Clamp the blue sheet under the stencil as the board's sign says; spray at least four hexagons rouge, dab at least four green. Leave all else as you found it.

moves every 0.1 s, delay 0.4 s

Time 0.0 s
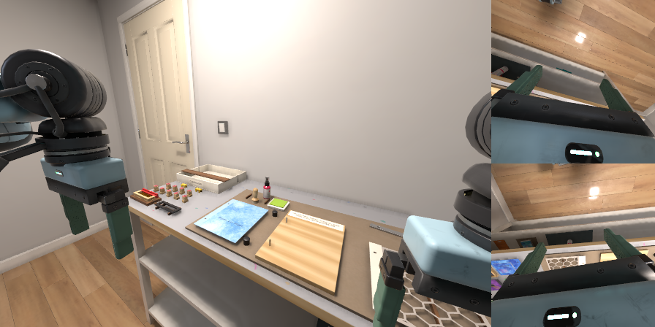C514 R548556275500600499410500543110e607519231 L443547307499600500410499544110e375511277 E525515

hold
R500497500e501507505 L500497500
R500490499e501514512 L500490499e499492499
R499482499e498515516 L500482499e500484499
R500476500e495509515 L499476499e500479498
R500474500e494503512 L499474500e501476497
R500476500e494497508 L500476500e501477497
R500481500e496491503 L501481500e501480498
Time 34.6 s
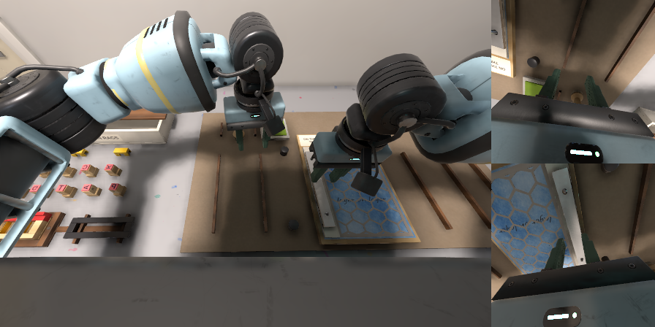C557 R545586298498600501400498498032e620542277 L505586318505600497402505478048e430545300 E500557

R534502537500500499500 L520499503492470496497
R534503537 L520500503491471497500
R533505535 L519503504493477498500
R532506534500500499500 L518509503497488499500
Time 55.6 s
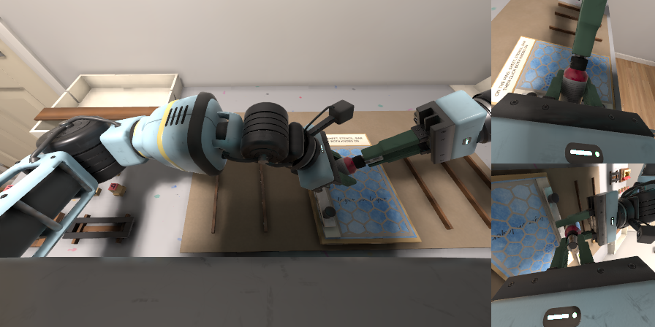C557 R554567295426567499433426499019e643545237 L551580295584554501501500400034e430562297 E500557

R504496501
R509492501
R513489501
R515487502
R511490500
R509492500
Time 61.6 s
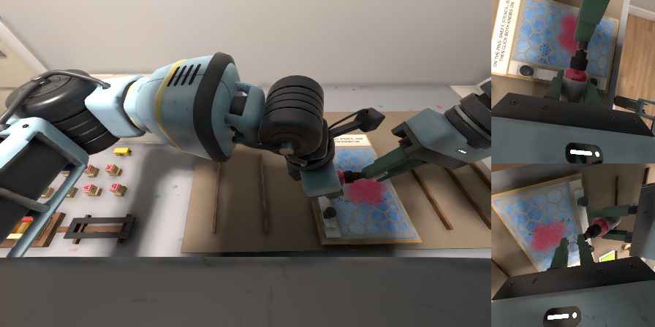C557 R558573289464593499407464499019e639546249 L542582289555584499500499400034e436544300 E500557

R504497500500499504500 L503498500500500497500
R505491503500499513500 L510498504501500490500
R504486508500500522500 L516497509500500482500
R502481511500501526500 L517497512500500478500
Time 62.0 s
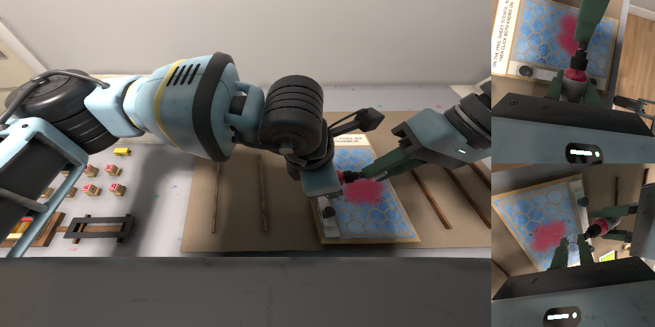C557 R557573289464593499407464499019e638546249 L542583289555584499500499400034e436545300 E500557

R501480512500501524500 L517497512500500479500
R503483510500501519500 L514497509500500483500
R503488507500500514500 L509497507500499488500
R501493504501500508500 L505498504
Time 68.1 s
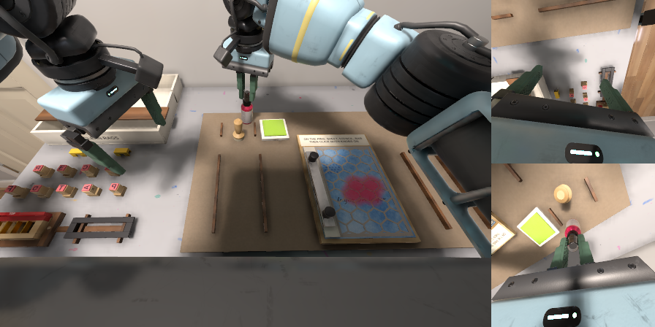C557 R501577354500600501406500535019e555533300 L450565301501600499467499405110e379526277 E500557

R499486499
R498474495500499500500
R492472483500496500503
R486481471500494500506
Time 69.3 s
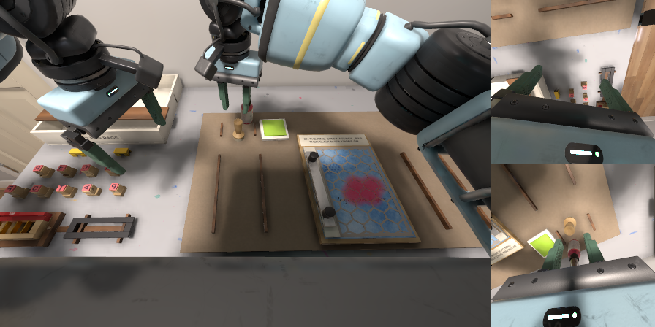C557 R493577337501600500403500525040e559535300 L450565301501600499467499405110e379526277 E500557

hold
R504507501500499500500
R507516502
R506522502 L500500500
R502524501
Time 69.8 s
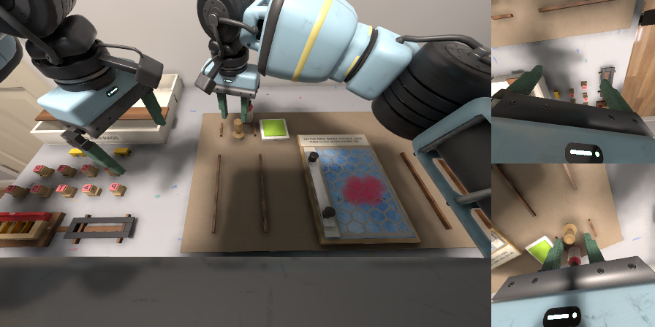C557 R492579336500600500403500525040e559536300 L450565301501600499467499405110e379526277 E500557

R500521500
R500517500
R501510501
hold
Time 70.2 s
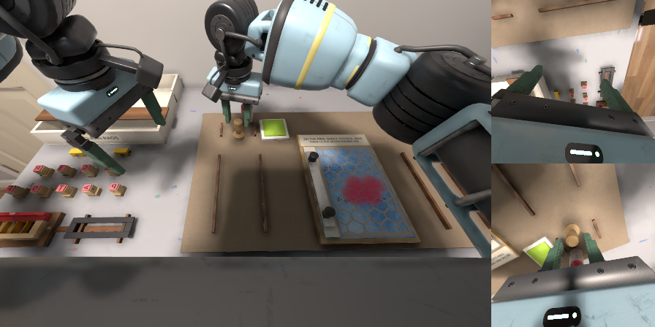C557 R494586336500600500403500524040e561540300 L450565301501600499467499405110e379526277 E500557

R500500500
R499499499500500500460
hold
R500500500
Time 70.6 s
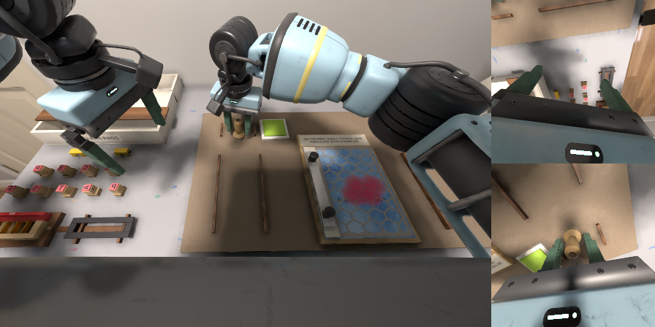C557 R495593337500600500403500524040e562543300 L450565301501600499467499405110e379526277 E500557

hold
hold
hold
R505490501
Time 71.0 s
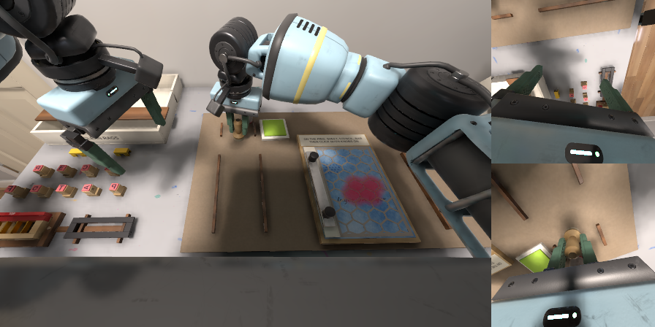C557 R495592336500600500403500524022e562543300 L450565301501600499467499405110e379526277 E500557

R512479503
R525475507
R538479510
R545486512
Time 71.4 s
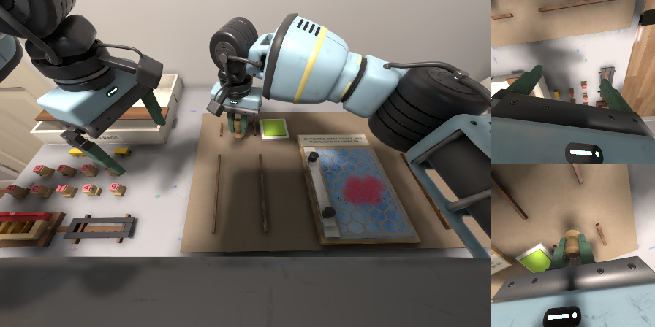C557 R495591337500600500403500524021e562542300 L450565301501600499467499405110e379526277 E500557

R545494512
R535502509
R522507506
R510506503
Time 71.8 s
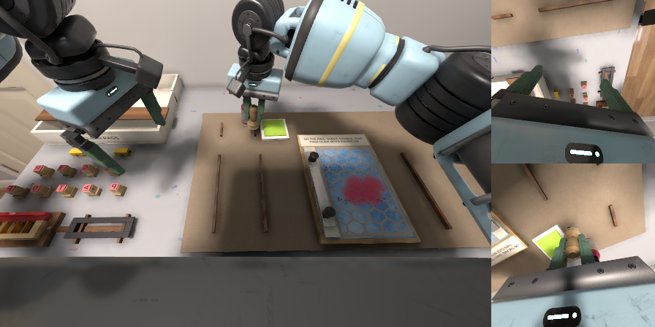C557 R510582340500600500403500524021e574538299 L450565301501600499467499405110e379526277 E500557

R503503501
hold
hold
R500507499500500501500
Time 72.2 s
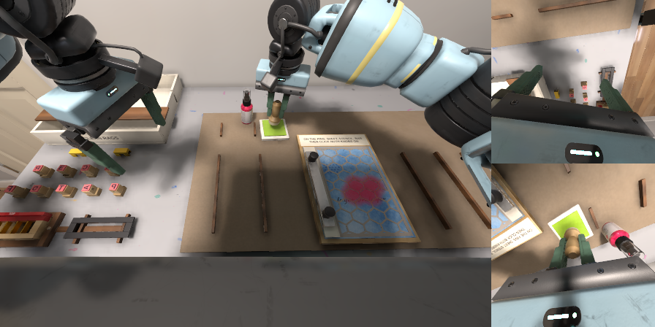C557 R520584343500600500403500524021e581539298 L450565301501600499467499405110e379526277 E500557

R500514498
R500515499
R499511500
R499506500
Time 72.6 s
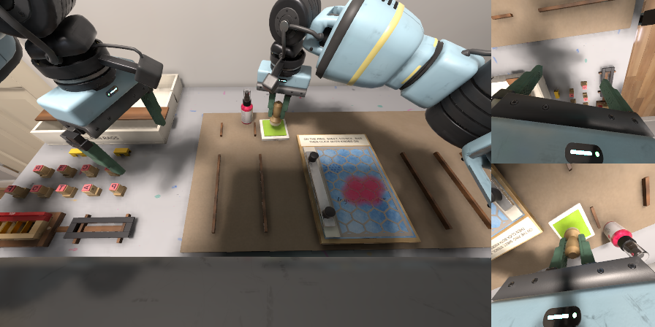C557 R521585343500600500403500524021e582540298 L450565301501600499467499405110e379526277 E500557

R499504500
R499498500
R502490498
R517482489
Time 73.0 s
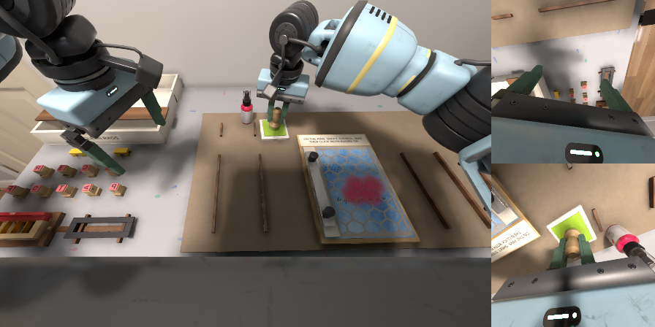C557 R521589343499600500403499524021e582542298 L450565301501600499467499405110e379526277 E500557

R533481480
R543487475
R546493473
R547498472
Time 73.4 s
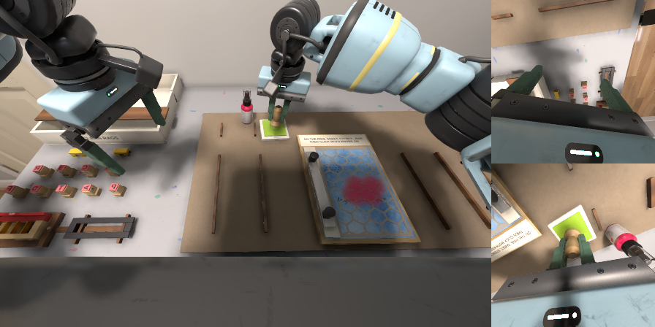C557 R523585341500600500403500524021e586540297 L450565301501600499467499405110e379526277 E500557

R547500472
R546501472
R546503472
R546508473
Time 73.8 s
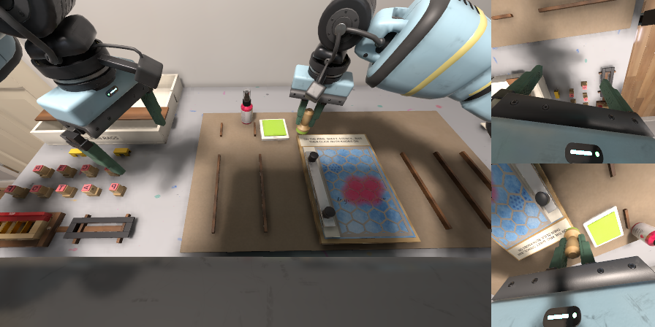C557 R542581330499600500403499524021e606540288 L450565301501600499467499405110e379526277 E500557

R542511475e533501463
R525513485
R508514495
R500515500
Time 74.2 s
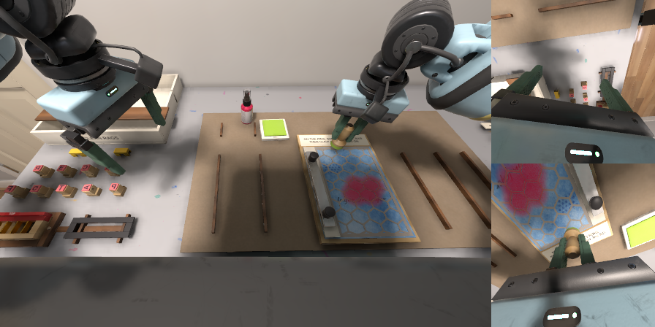C557 R562583317499600500403499524021e624542273 L450565301501600499467499405110e379526277 E500557

R500513500501500500500
R501508500502500501500
R501507499501500501500
R500507500498500499500
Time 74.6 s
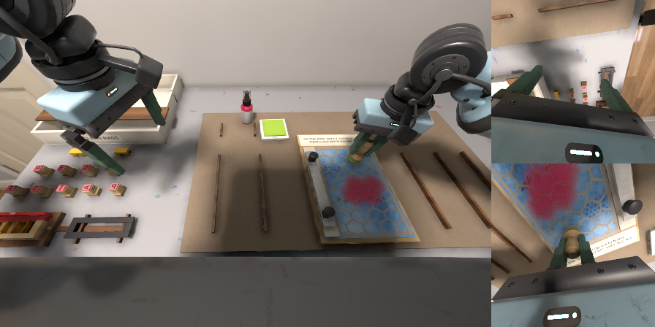C557 R569589313499600500403499524021e629543266 L450565301501600499467499405110e379526277 E500557

R500507500496500497500
R500507499499500497500
R500507499502500499500
R500507500500500502500
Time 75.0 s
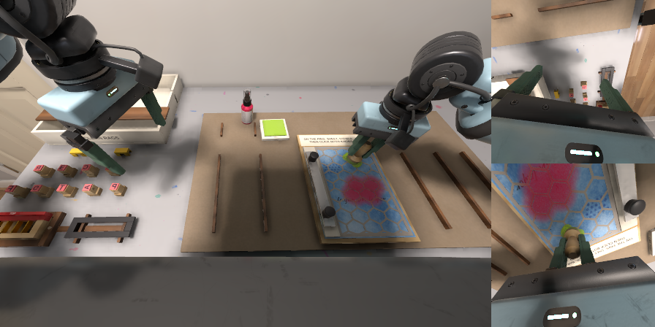C557 R569589314499600501403499524021e629543266 L450565301501600499467499405110e379526277 E500557

R501506500497500503500
R501498500
R502490498500500499500
R508489488
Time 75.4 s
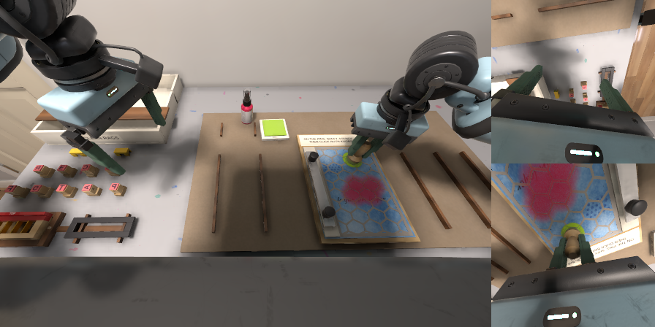C557 R569589314500600501403499524021e629543267 L450565301501600499467499405110e379526277 E500557

R515495479
R512502484
R505507495500500500500
R500511500
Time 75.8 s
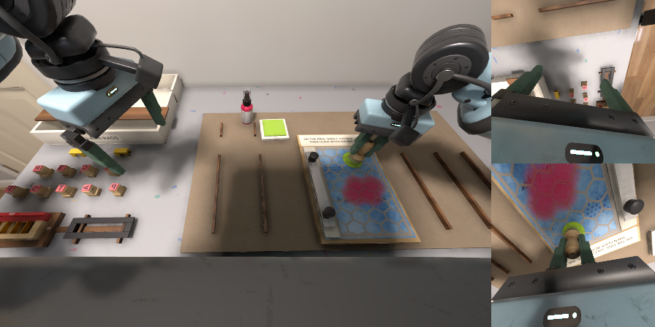C557 R570586311500600500403500523021e630542264 L450565301501600499467499405110e379526276 E500557

R500512501
R500507500501500501500
R500507500502500502500
R500507500499500499500
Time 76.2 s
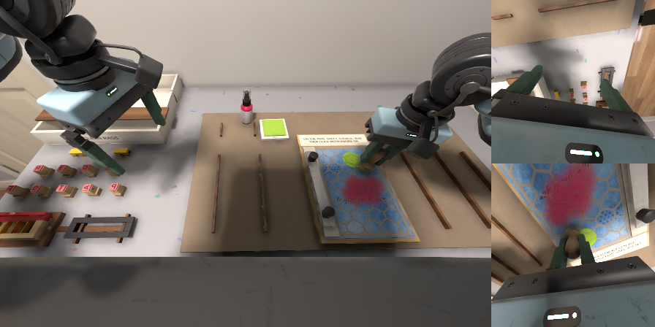C557 R573589307499600500403500524021e633543260 L450565301501600499467499405110e379526277 E500557

R500507500497500496500
R499507499499500497500
R500507499501500499500
R500507500499500502500
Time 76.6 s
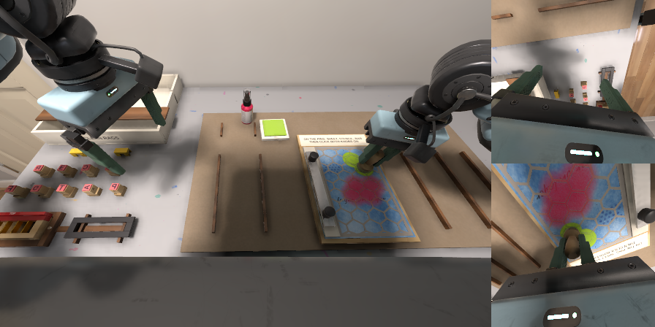C557 R573589308499600501403499524021e634543260 L450565301501600499467499405110e379526277 E500557

R501505500497500504500
R500497500498500502500
R497489502500500499500e498493505
R481485512501500498500e485492523
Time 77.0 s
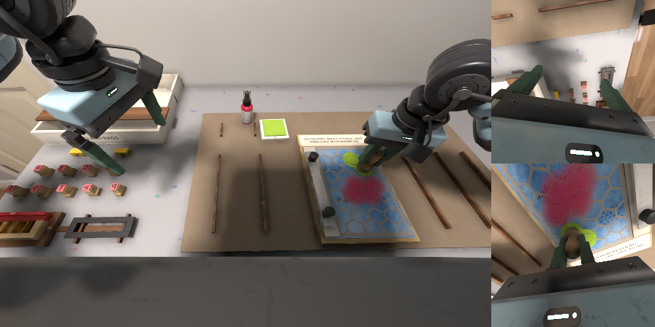C557 R573589308500600501403500524021e633543260 L450565301501600499467499405110e379526277 E500557

R464487523e473495538
R455492530
R454496531
R454496530
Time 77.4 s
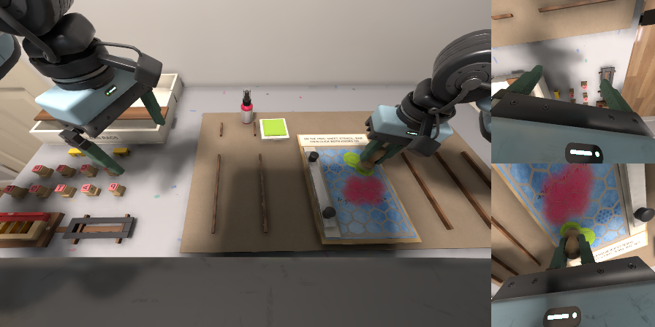C557 R570585309499600500403499524021e631541264 L450564301501600499467499405110e379526277 E500557

R454497529
R454498530
R455499530
R456500530
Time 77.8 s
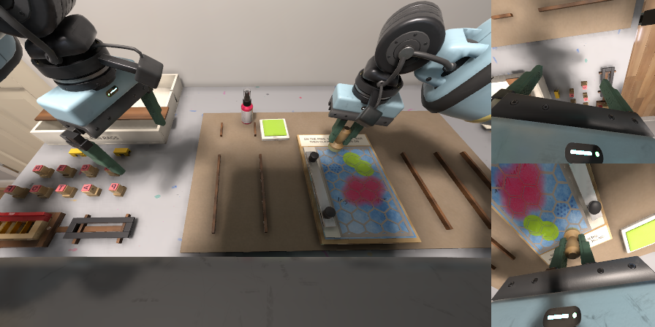C557 R551583322500600499403500524021e614541282 L450565301501600499467499405110e379526277 E500557

R458501528
R466504522
R477505516
R489504508
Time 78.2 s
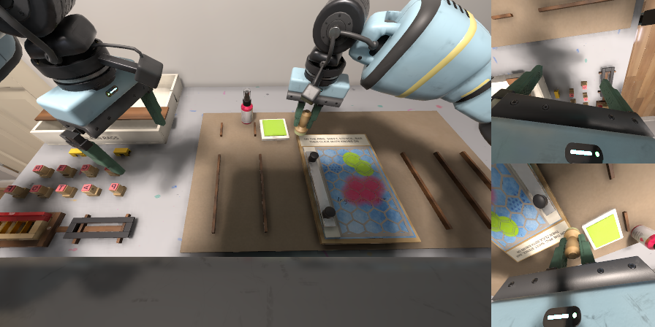C557 R531582335500600499403500524021e594540294 L450565301501600499467499405110e379526277 E500557

hold
R500500500
hold
R500501500
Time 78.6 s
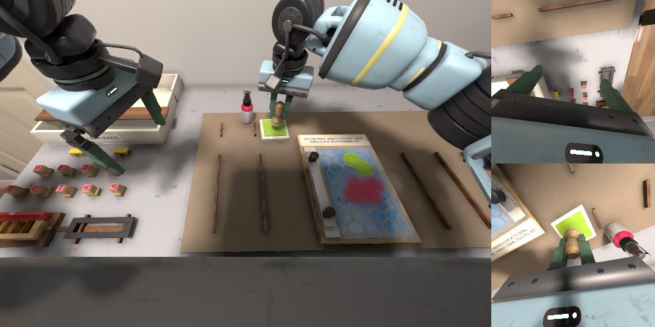C557 R521584343500600500403500524021e582540298 L450565301501600499467499405110e379526277 E500557

R500507501500500501500
R501514501
R501515501
R500512500
hold
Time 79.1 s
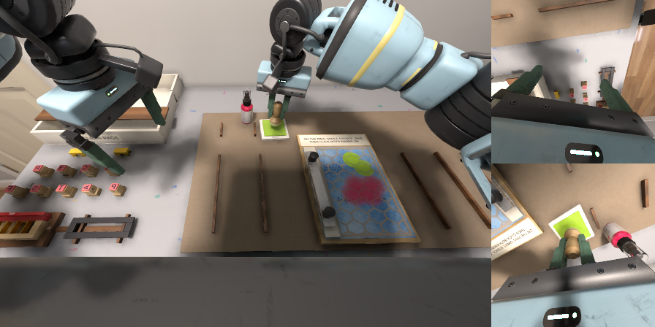C557 R520584343500600500403500524021e582541298 L450565301501600499467499405110e379526277 E500557

R500504500
R500498500
R502490498
R513482490
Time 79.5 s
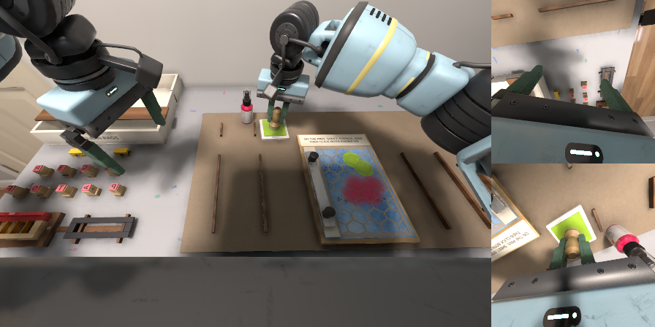C557 R521589343499600501403499524021e582543298 L450565301501600499467499405110e379526277 E500557

R526481480e532490490
R535487475
R538493473
R538498472
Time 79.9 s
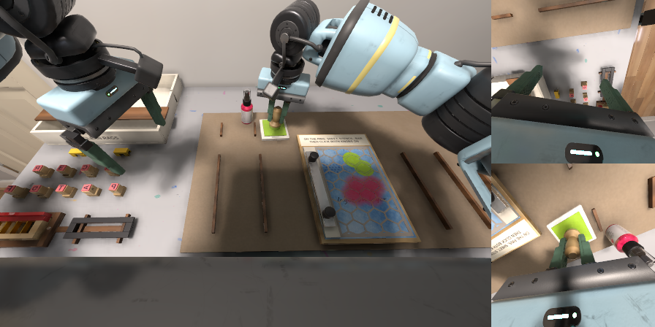C557 R521586342499600500403499524021e585541297 L450565301501600499467499405110e379526276 E500557

R538500472
R538502472
R538503472
R537507472
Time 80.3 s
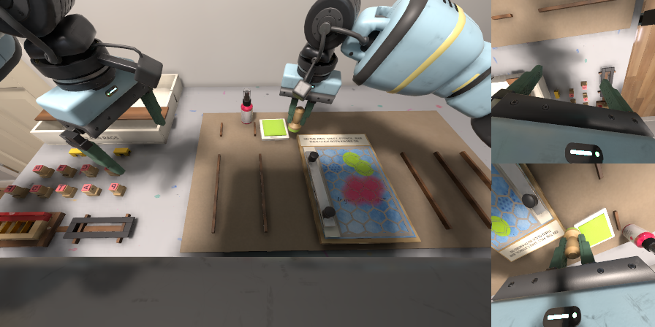C557 R536581331499600501403499524021e603540289 L450565301501600499467499405110e379526277 E500557

R534511475
R521513485
R507514495
R500515500
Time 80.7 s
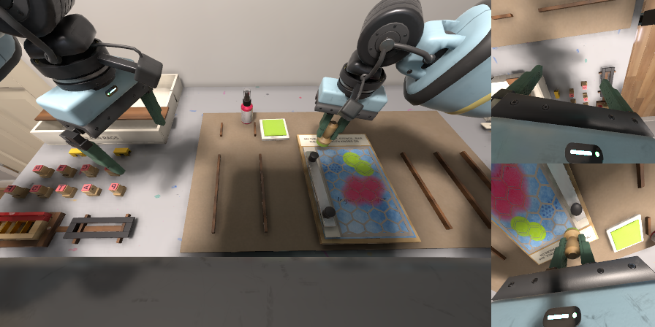C557 R553582319499600501403499524021e619541277 L450565301501600499467499405110e379526277 E500557

R499514501e501502499
R500508500502500501500
R501507500502500502500
R500507500499500500500
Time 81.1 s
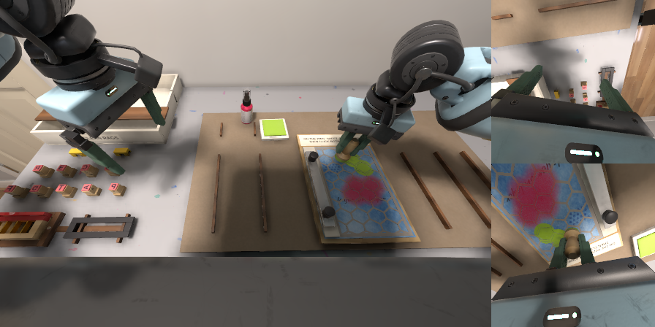C557 R560588313499600500403499524021e624544272 L450565301501600499467499405110e379526277 E500557

R499507500496500497500
R499507500499500497500
R500507499502500499500
R500507500500500502500
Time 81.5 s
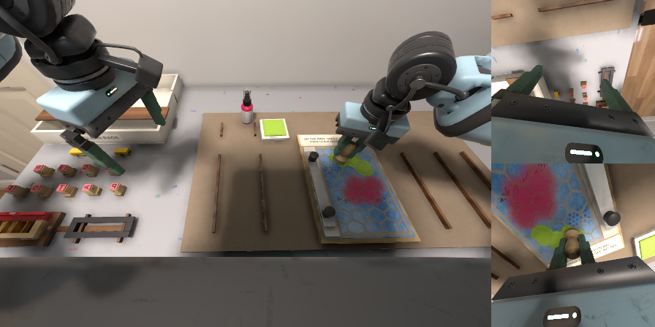C557 R560589314497600502403497523021e625544272 L450565301501600499467499405110e379526277 E500557

R501505500497500504500
R500498500498500502500
R501490498500501499500
R508489488
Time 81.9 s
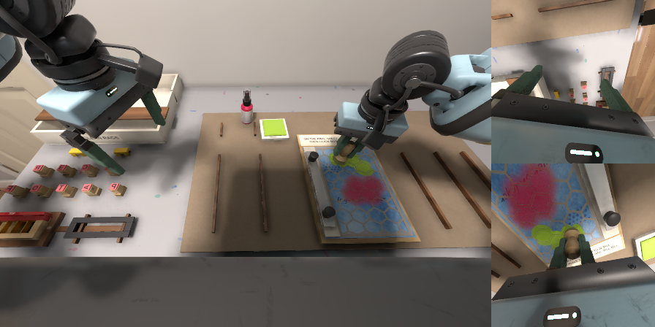C557 R560589314500600502403499523021e624544272 L450565301501600499467499405110e379526277 E500557

R515495480
R513502484
R505507494
R500511500
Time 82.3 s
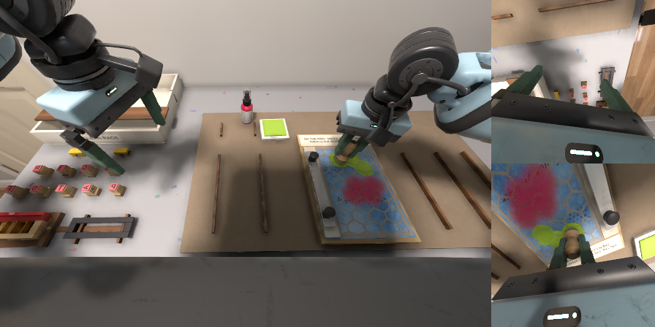C557 R560587313498600500403498524021e626542270 L450564301501600499467499405110e379526276 E500557

R500512501
R500508500502500501500
hold
R500507500499500500500
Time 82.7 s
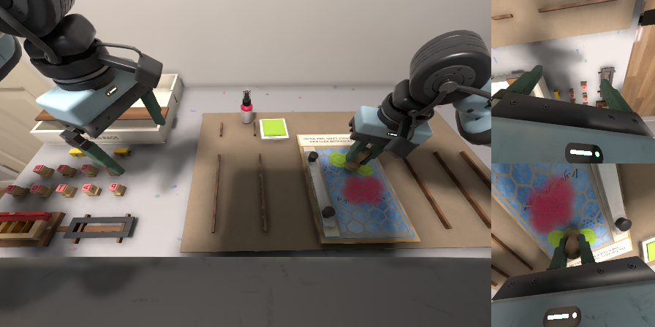C557 R564588307498600500403499524021e629543266 L450564301501600499467499405110e379526277 E500557

R500507500497500497500
R500507500499500497500
R500507500502499499500
R500507500500500502500
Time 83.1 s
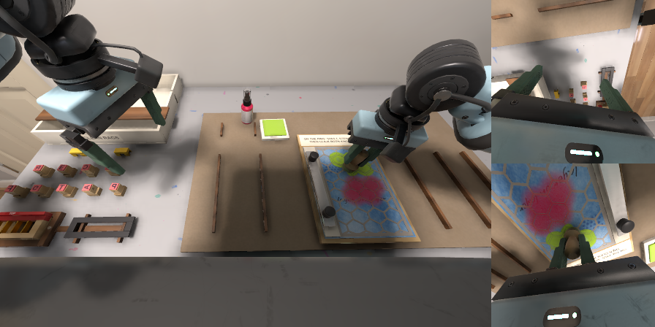C557 R564589308498600502403498524021e629544266 L450565301501600499467499405110e379526277 E500557

R501505500497500504500
R500497500498500502500
R498488501500500500500
R486475505501500499500e489487515
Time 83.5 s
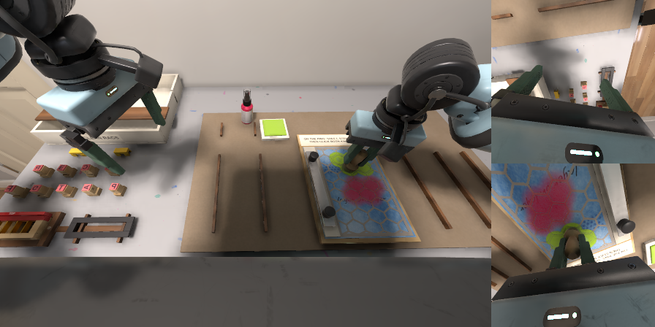C557 R564589308500600502403500524021e629544267 L450565301501600499467499405110e379526277 E500557

R474470510
R462477515
R456488518
R454495519
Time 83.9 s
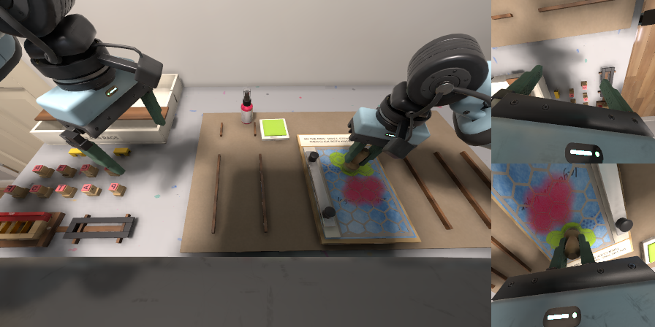C557 R563586308498600500403498524021e627541268 L450564301501600499467499405110e379526277 E500557

R454498519
R453500519
R453502519e457496524
R454505519e456496521
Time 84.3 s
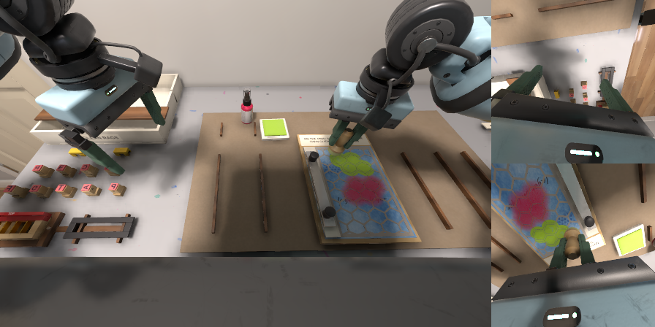C557 R547577315499600500403499524021e613538283 L450564301501600499467499405110e379526277 E500557

R454506518
R454507518
R454508519
R456509518
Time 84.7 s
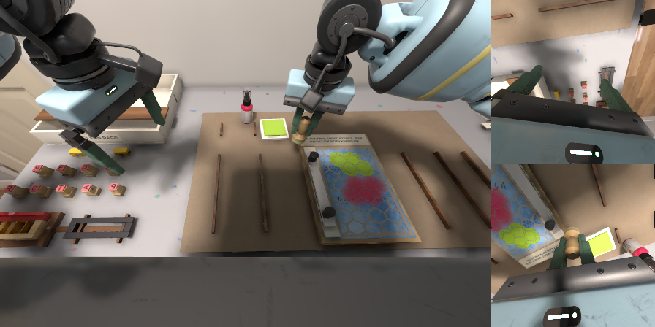C557 R527578323499600500403499524021e594537294 L450565301501600499467499405110e379526277 E500557

R459510516
R468510513
R479509509
R490506505
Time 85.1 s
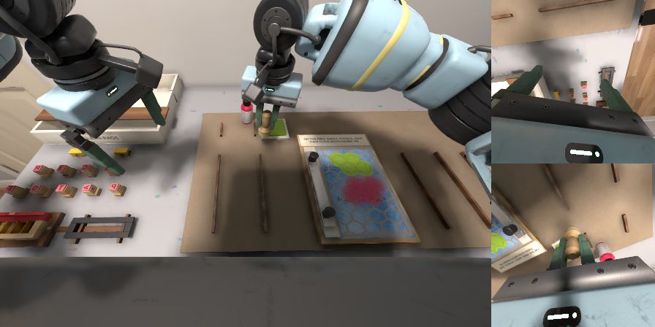C557 R507581331499600500403499524021e573538299 L450565301501600499467499405110e379526277 E500557

hold
hold
hold
R500509500
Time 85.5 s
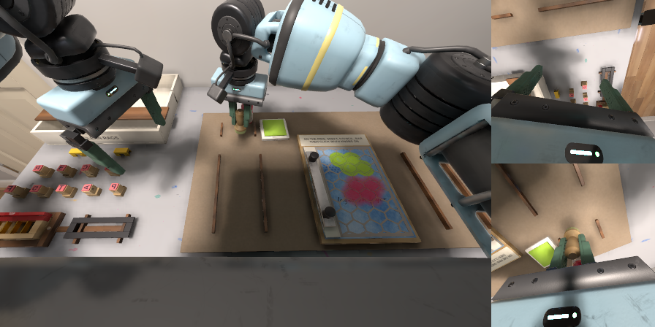C557 R495585336499600500403499524021e562539300 L450565301501600499467499405110e379526277 E500557

R501518501500500499500
R501520501
R500515500
R500508500
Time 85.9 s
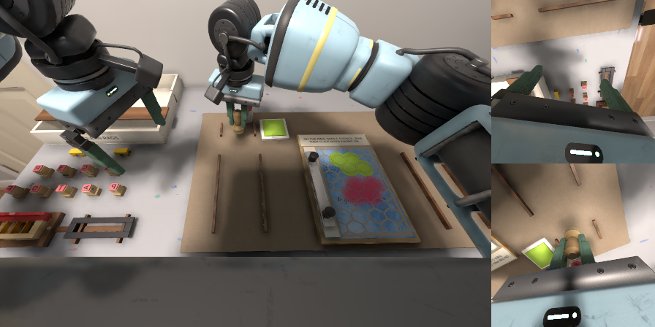C557 R494585336499600501403499524021e562540300 L450565301501600499467499405110e379526277 E500557

R500503500
hold
hold
R500501500500500500514
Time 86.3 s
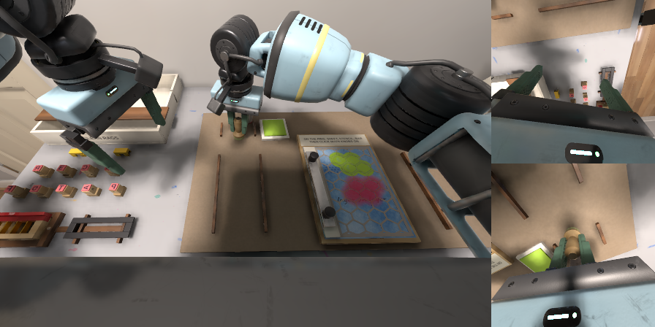C557 R495593337500600500403500524021e562543300 L450565301501600499467499405110e379526277 E500557

hold
hold
hold
R500494500
R500484500
